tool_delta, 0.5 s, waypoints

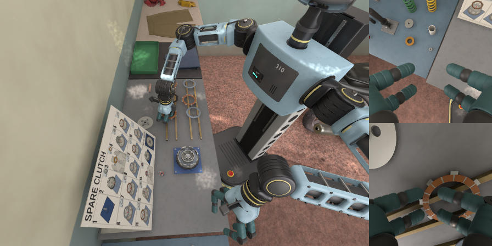R -69 746 563, 0 100 0, 39 0 92, 17, tips 19 -17 109, 19 17 109, -19 17 109, -19 -17 109. L 128 555 59, -36 89 -29, -43 12 90, 41, tips 19 28 113, 19 -28 113, -19 -28 113, -19 28 113. Base. Camera 1450, 3 81 58, 100 -4 0

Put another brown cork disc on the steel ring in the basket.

R500500500500500500483t500510500i500491500m500491500r500509500 L500500500500500500499t500500500i500500500m500499500r500500500 B500500500
